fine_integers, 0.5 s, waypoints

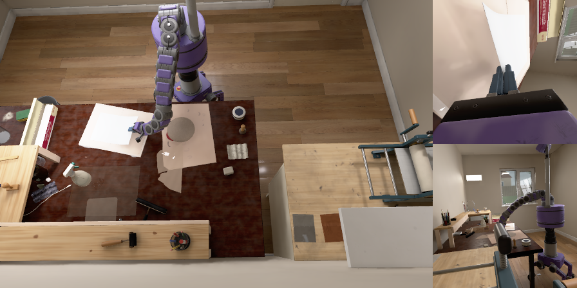R 626 249 42, 54 -67 -51, 31 -40 86, 6. Base. Camera 606 1180 1600, -21 -30 -93, -77 63 -3
62638,24852,4173,20153,6979,4054,562,0,0,0

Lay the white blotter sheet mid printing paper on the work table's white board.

61987,25625,5666,20159,6958,4130,6504,-2,7,3
